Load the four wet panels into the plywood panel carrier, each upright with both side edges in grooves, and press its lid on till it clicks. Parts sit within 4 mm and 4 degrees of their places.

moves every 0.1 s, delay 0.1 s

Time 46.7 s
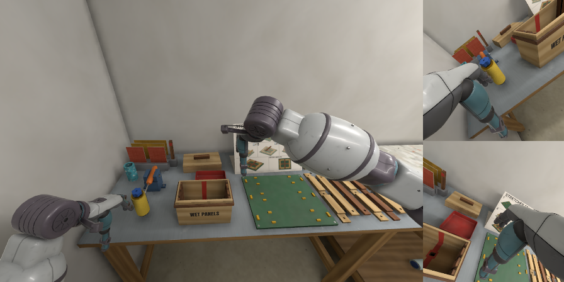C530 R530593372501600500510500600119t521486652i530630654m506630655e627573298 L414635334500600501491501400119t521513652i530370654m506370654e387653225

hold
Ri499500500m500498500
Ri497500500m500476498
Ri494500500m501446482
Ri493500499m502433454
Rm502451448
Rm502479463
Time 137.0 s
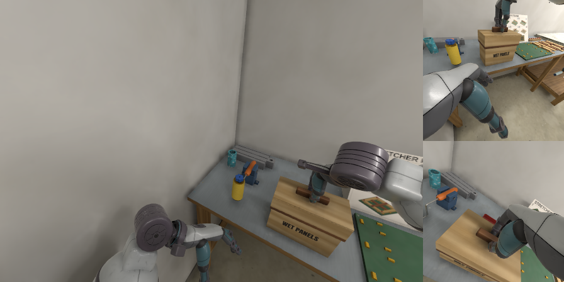C530 R589610340501600500554500584012t521542652i529575654m505575654e661570243 L505636301537582457432493427119t521514652i530370654m506370654e417664234

R500499500
R500499500501500500500
hold
hold
R500500500t502516495i500490497m501494498
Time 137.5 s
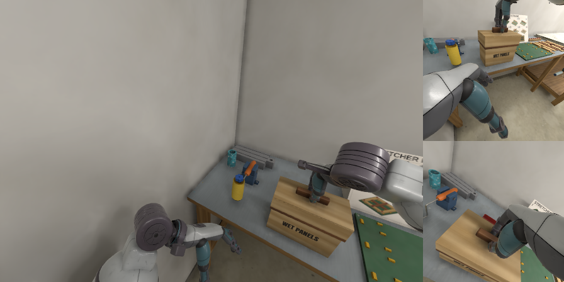C530 R589609340501600501554499584016t521540653i529576654m505576655e661570243 L505636301537582457432493427119t521514652i530370654m506370654e417664234

Rt501506498i500497499m500498499
Rt500499500i500501500m500501500
hold
Ri500501500m500501500
Rt500499500i500501500m500501500
Rt500498500i500503500m500503500
Rt500496500i500504500m500504500
Ri500502500m500503500
Ri500501500m500502500
R500499500t501498500
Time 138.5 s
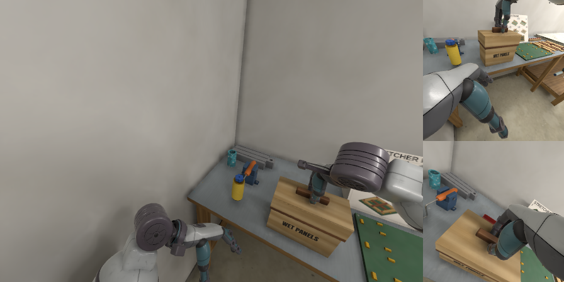C530 R589609340501600501554499584024t521536653i529580654m505580655e661570243 L505636301537582457432493427119t521514652i530370654m506370654e417664234

R500493500e501494502
R500485500i500501500
R500474500
R500466500
R500464500
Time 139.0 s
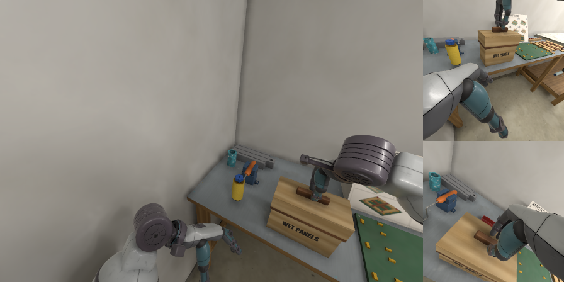C530 R589601340501600501554499584026t521535653i529581654m505581655e662566244 L505636300537582457432493427119t521514652i530370654m506370654e417663234

R500466500
R500472500
R500480500
R500490500
hold
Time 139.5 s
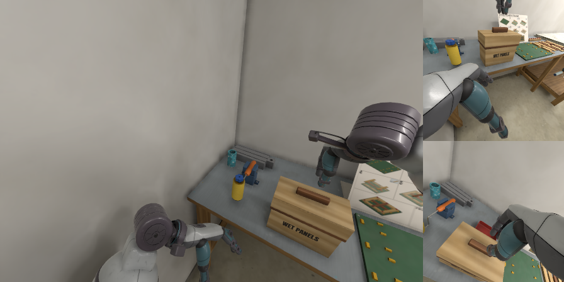C530 R589587340501600501554499584026t521535653i529581654m505581655e661564248 L505636300537582457432493427119t521514652i530370654m506370654e417663234

hold
hold
hold
hold
hold
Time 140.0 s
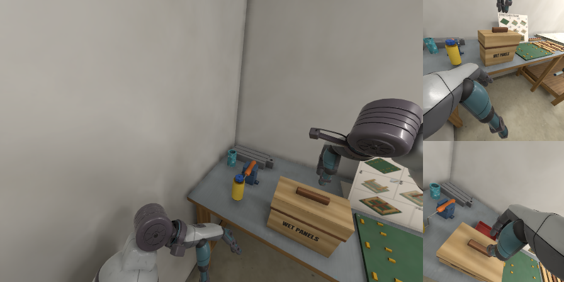C530 R589587340501600501554499584026t521535653i529581654m505581655e661564248 L505636300537582457432493427119t521514652i530370654m506370654e417663234

hold
hold
hold
hold
hold
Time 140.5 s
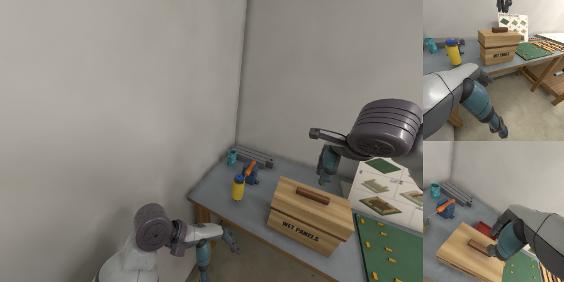C530 R589587340501600501554499584026t521535653i529581654m505581655e661564248 L505636300537582457432493427119t521514652i530370654m506370654e417663234

done
